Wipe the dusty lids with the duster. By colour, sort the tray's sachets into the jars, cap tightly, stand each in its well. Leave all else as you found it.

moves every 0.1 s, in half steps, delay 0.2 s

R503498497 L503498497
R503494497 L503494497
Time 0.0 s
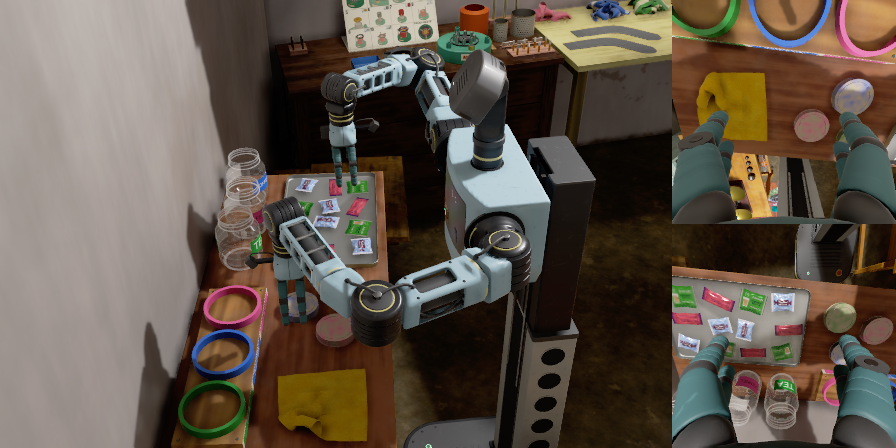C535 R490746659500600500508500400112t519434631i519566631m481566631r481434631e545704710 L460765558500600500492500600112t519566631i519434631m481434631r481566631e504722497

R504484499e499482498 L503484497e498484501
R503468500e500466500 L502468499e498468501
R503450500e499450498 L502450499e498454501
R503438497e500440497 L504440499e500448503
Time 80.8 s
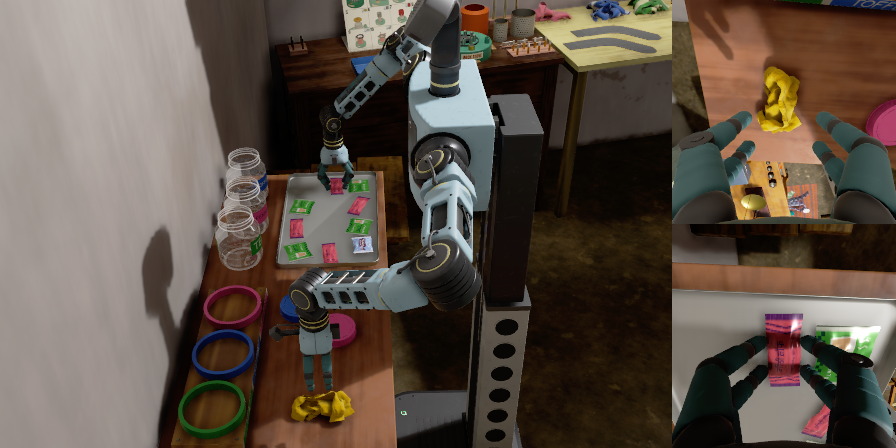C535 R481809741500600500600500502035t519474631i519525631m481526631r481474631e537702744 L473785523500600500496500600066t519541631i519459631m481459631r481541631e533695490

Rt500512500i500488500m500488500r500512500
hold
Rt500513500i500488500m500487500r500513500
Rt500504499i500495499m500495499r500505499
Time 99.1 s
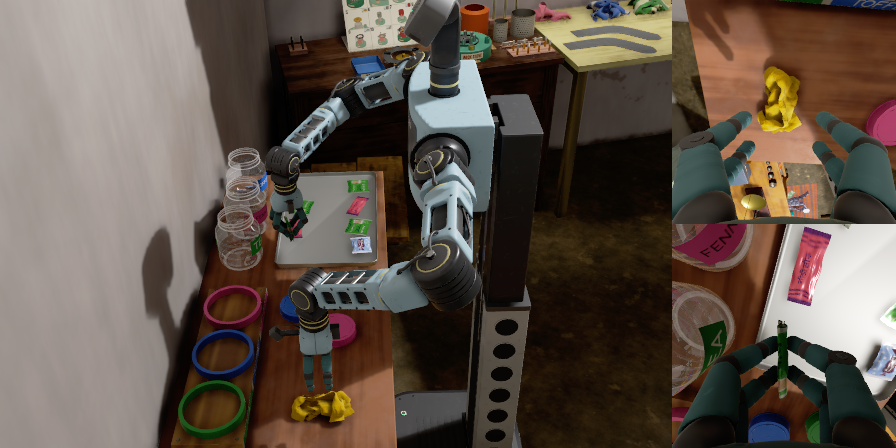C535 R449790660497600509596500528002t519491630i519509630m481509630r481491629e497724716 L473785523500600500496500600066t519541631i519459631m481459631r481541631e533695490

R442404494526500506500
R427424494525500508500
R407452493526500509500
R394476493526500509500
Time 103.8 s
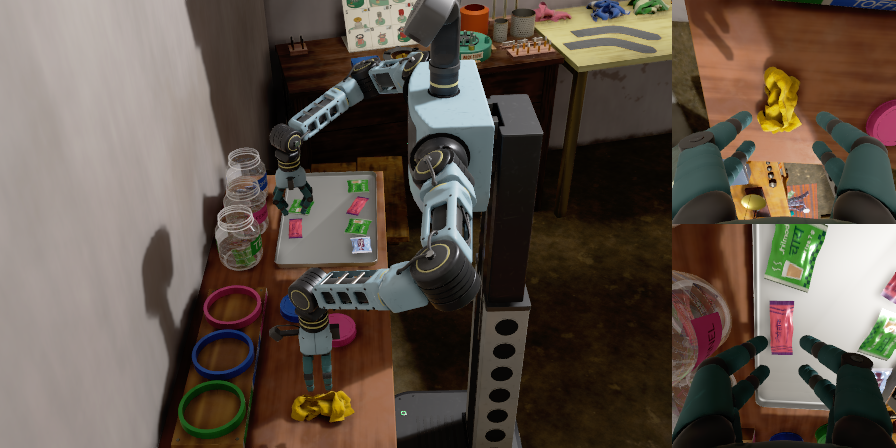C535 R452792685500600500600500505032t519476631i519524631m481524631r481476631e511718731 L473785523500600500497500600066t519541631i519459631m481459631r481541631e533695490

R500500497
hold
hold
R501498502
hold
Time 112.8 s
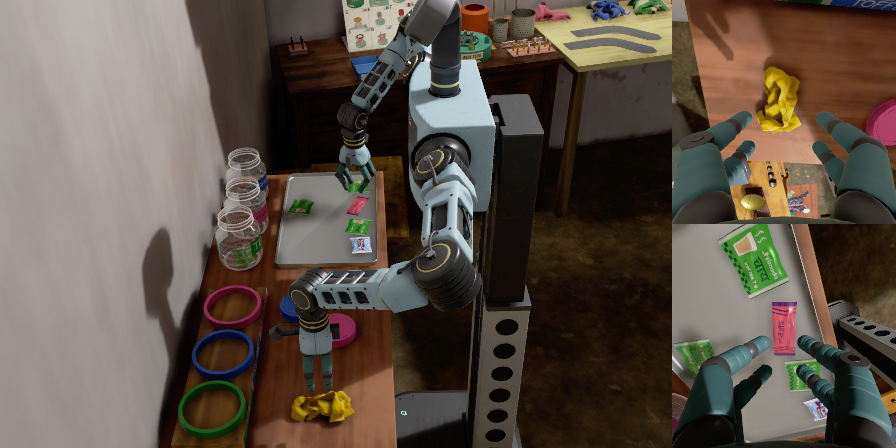C535 R497792711499600500592501462027t519478631i519522631m481522631r481478631e546689744 L473785523500600499496501600066t519541631i519459631m481459631r481541631e533696490

hold
hold
R502498499
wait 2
R503528503t500494500i500506500m500506500r500494500
R502558506500502500500
R504574507
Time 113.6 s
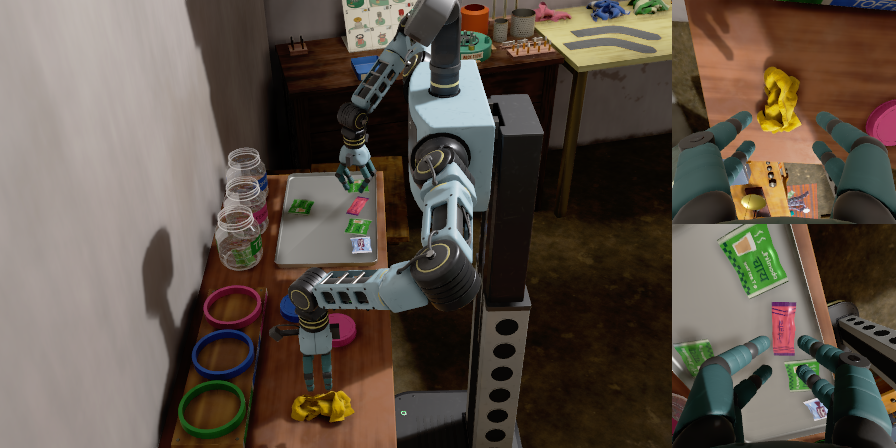C535 R497792711500600500592500462027t519478631i519522631m481522631r481478631e546689744 L473785523500600499496501600066t519541631i519459631m481459631r481541631e533696490

R504574507
R504562505500500500500
R504548502
R504528499
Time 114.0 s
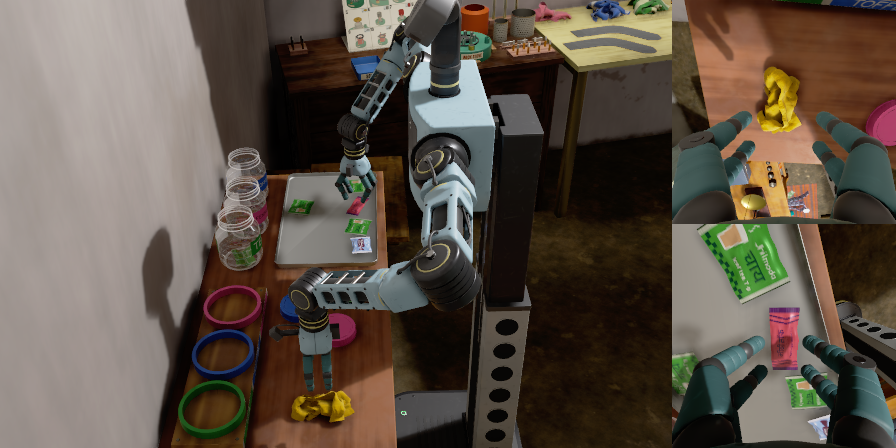C535 R497803712500600500592500461039t519472631i519527631m481527631r481473631e542696745 L473785523500600499497501600066t519541631i519459631m481459631r481541631e533696490

hold
hold
hold
hold
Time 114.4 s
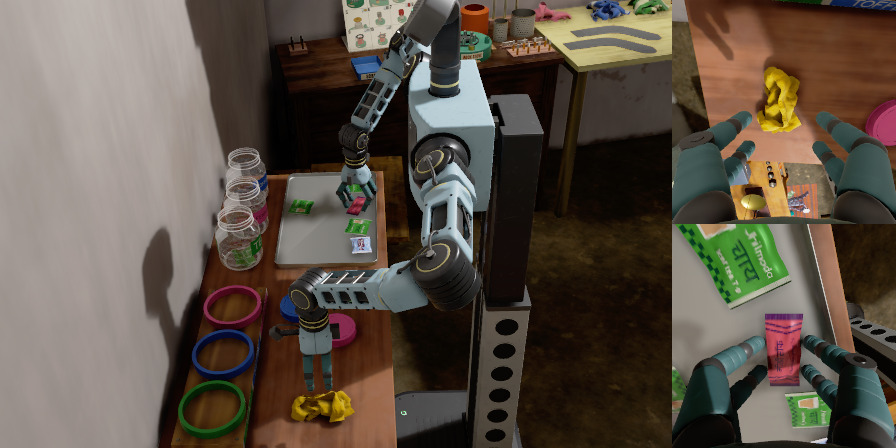C535 R497809712500600500592500461039t519472631i519528631m481528631r481473631e540700744 L473785523500600499497501600066t519541631i519459631m481459631r481541631e533696490

Rt500512500i500488500m500488500r500512500
hold
Rt500512500i500488500m500488500r500512500
Rt500506500i500490500m500491500r500510500
Rt500504499i500492498m500493498r500507498
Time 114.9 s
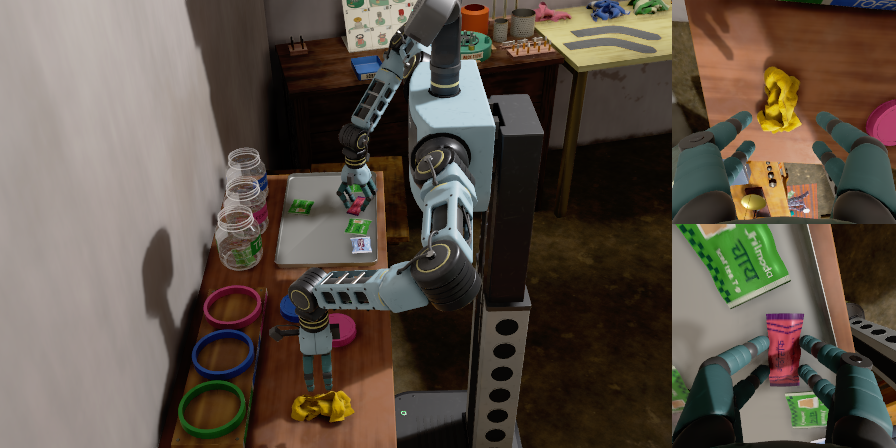C535 R497809712500600500592500461026t519480631i519522631m481521631r481478631e540700744 L473785523500600500497500600066t519541631i519459631m481459631r481541631e533696490

Rt500508497i500487495m500488495r500512495
Rt500510496i500485494m500486494r500515494
Ri500487495r500513495
R501494502
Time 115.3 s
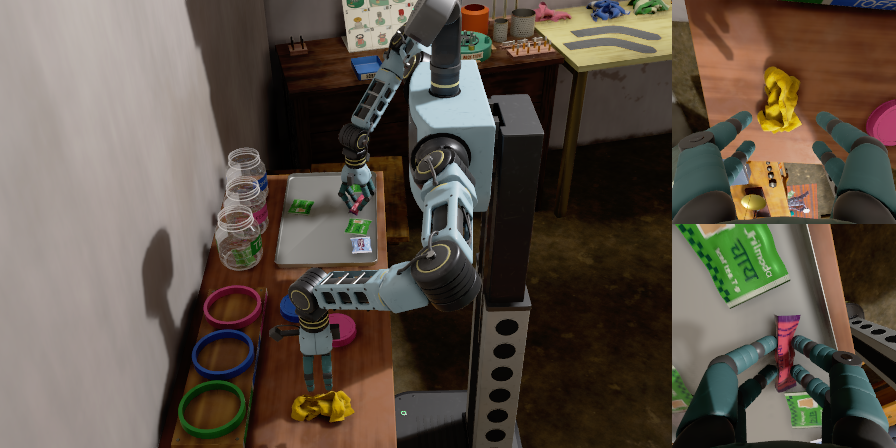C535 R497809712500600500592500461012t519486631i519514631m481514631r481486631e540700744 L473785523500600500497500600066t519541631i519459631m481459631r481541631e533696490

R501486502
R494470500r500508497
R480450496497500503500
R460438490493500504500
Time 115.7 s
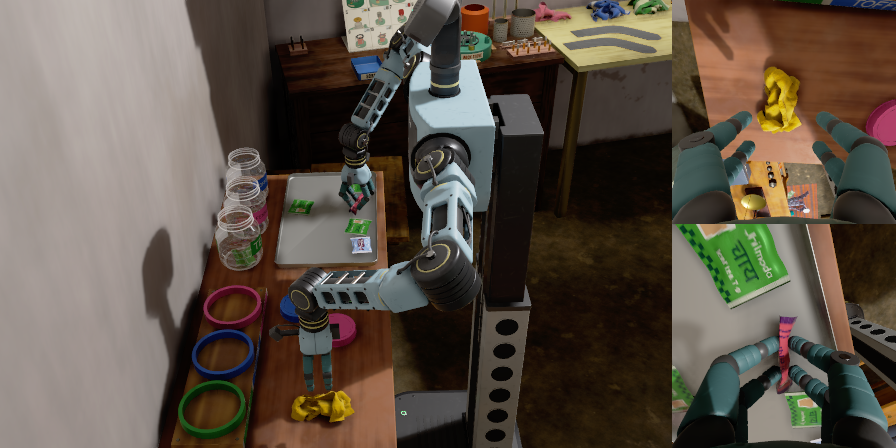C535 R497808712500600500592500461005t519490629i519511630m481512630r481490629e541699744 L473785523500600499497501600066t519541631i519459631m481459631r481541631e533696490

R433434481488500505500
R411434476485500505500
R396434471482500507500
R390436470482500507500
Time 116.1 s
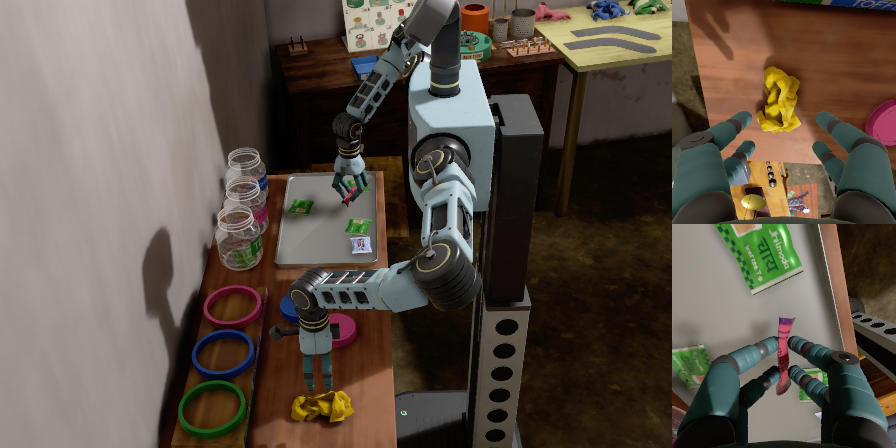C535 R489798710498600496592500461005t519490629i519511630m481512630r481490629e541696744 L473785523500600499497501600066t519541631i519459631m481459631r481541631e533696490

R389436469481500508500
R390436470482500510500e451522492
R390436470482500510500e448524489
R389436469482500510500e439524484
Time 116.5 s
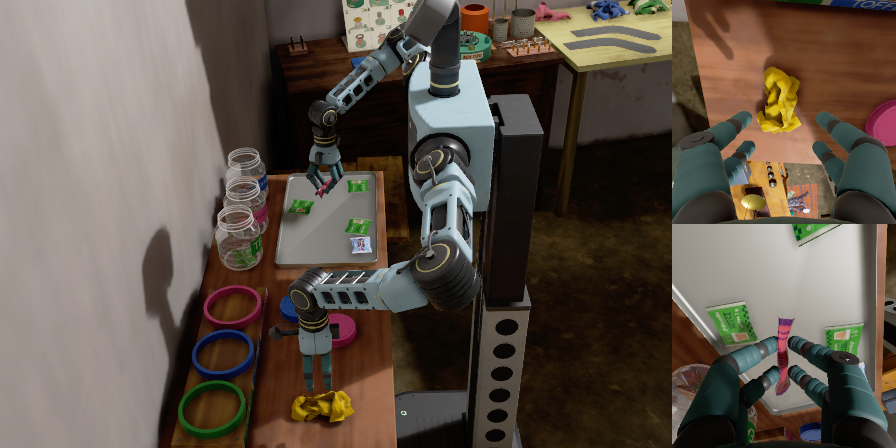C535 R470787705495599485592499461005t519490629i519511630m481512630r481490629e534701743 L473785523500600499497501600066t519541631i519459631m481459631r481541631e533696490

R389438469481500508500
R387436470482500510500
R389436472482500510500
R389442472484500509500
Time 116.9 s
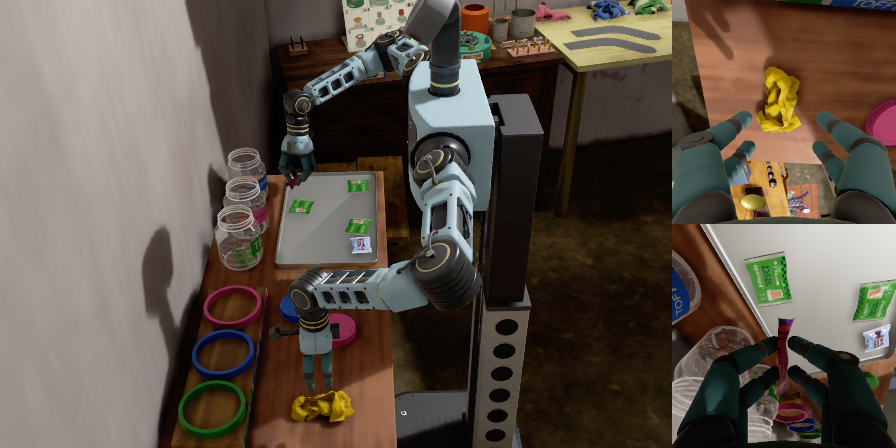C535 R452777700490597476592499461005t519490629i519511630m481512630r481490629e526704741 L473785523500600499496501600066t519541631i519459631m481459631r481541631e533695490

R387450470484500509500
R390466467484500509500
R399486471485502507500
R421508475488502508500
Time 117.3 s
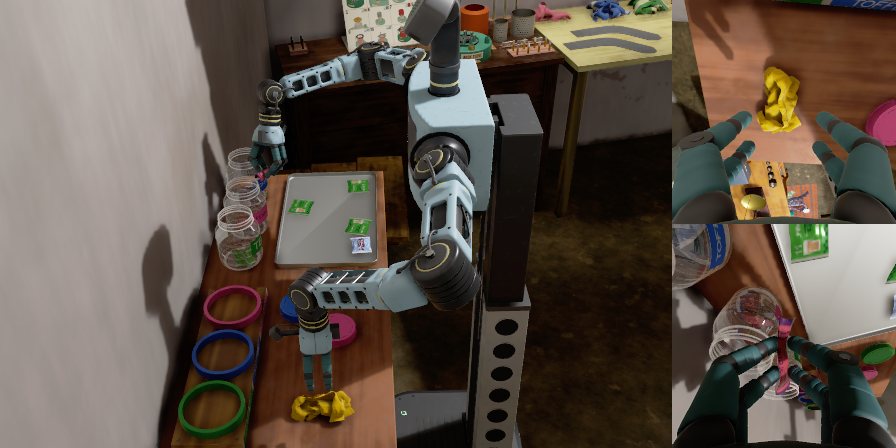C535 R432767694486593466592499461005t519490629i519511630m481512630r481490629e513709735 L473785523500600499497501600066t519541631i519459631m481459631r481541631e533695490

R449528486
R476538494
R494538500
R501526502
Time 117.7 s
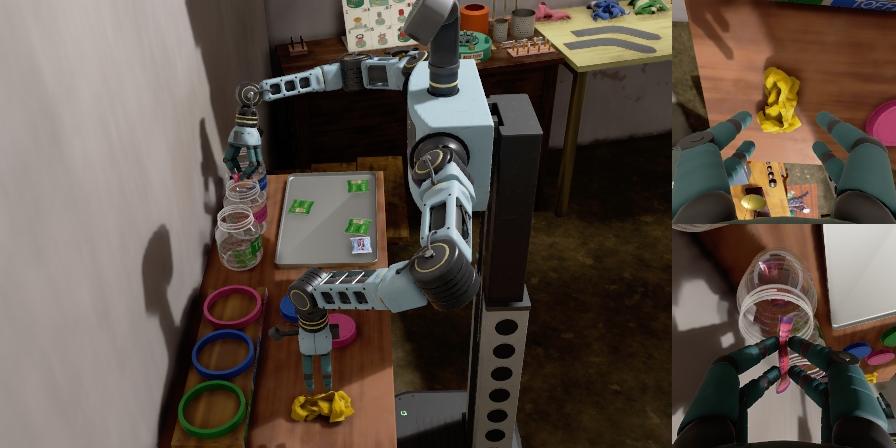C535 R417767690483589458592499461005t519490629i519511630m481512630r481490629e502712727 L473785523500600499497501600066t519541631i519459631m481459631r481541631e533695490

R501514502
hold
hold
hold
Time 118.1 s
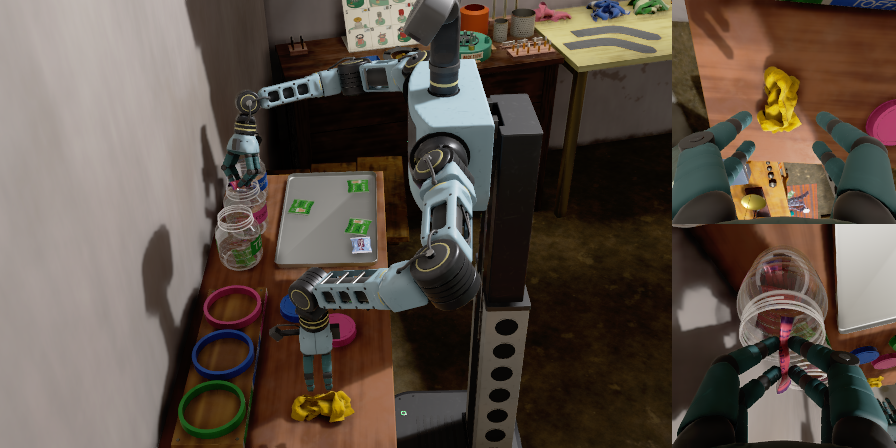C535 R416772689482589459592500461005t519490629i519511630m481512630r481490629e501714725 L473785523500600499497501600066t519541631i519459631m481459631r481541631e533695490

hold
Rt500504499i500492497m500491497r500506498
Rt500498500i500499499m500499499r500499500
Rt500491502i500507501m500507501r500491502
Rt500489502i500509501m500509501r500489502
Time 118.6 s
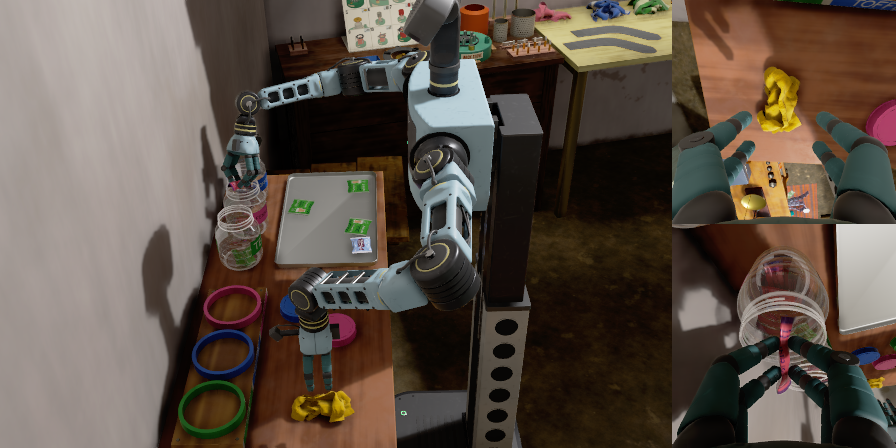C535 R416772690482589459592500461006t519490629i519512630m481512630r481490629e501714725 L473785523500600500497500600066t519541631i519459631m481459631r481541631e533695490

Rt500491502i500509501m500509501r500490502
Rt500495500i500506500m500506500
Rt500499500i500502500m500502500r500498500
hold
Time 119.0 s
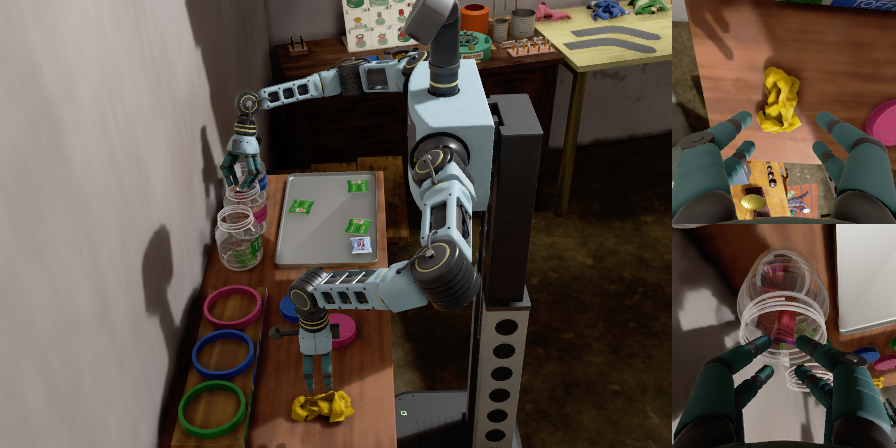C535 R416772690482589459592500461026t519479632i519521631m481521631r481479631e501714725 L473785523500600500497500600066t519541631i519459631m481459631r481541631e533695490

R503492500
R504480502
R514468507500498500500
R531464518504496499500
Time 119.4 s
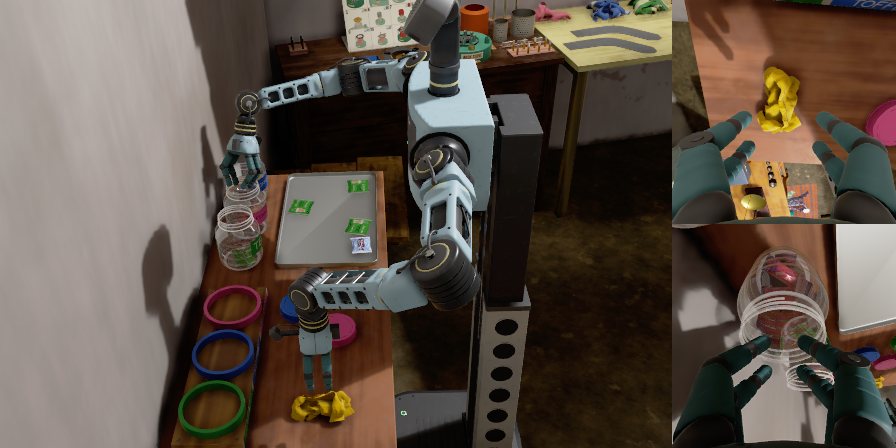C535 R416772690482589459592500461027t519478631i519522631m481522631r481479631e501714725 L473785523500600500497500600066t519541631i519459631m481459631r481541631e533695490

R554476533509492498500
R580500547511488498500
R598520556515484495500
R606532562517484496500
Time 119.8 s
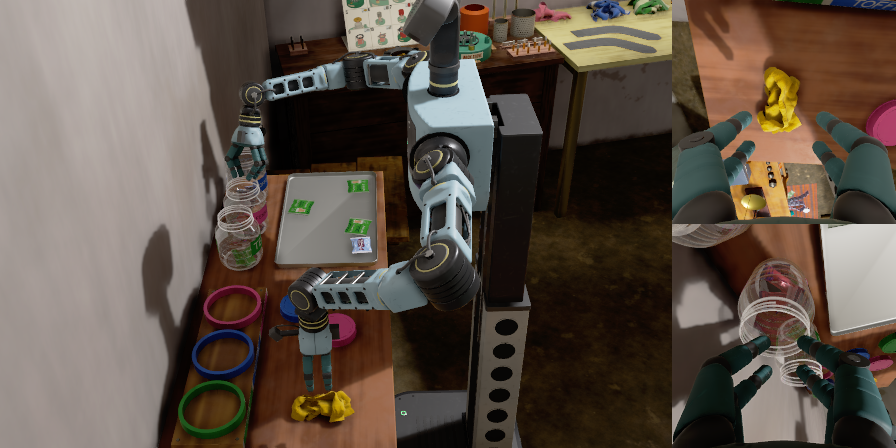C535 R422767693484591461593501463027t519479631i519522631m481522631r481479631e505712729 L473785523500600500497500600066t519541631i519459631m481459631r481541631e533695490

R608534565517484496500
R608536565517484496500
R610536564516484494500
R610536564516484494500
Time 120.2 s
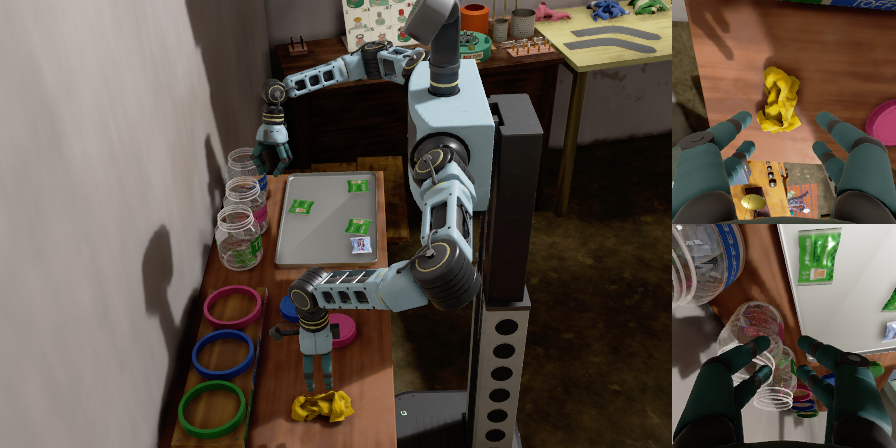C535 R439772704488594469596503472027t519479631i519522631m481522631r481479631e518708737 L473785523500600500496500600066t519541631i519459631m481459631r481541631e533695490

R610536564517482496500
R610536564517482496500
R610536564517484496500
R610536564517484496500
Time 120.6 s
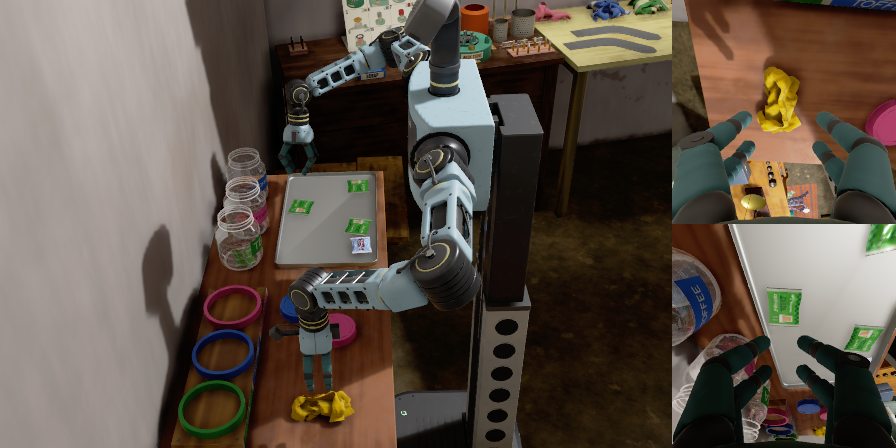C535 R460779717493598479598503483027t519479631i519522631m481522631r481479631e534699744 L473785523500600500496500600066t519541631i519459631m481459631r481541631e533695490

R610536564517484496500
R609536562519484494500
R607534564519484494500e548462498
R605534561517484496500e543464495
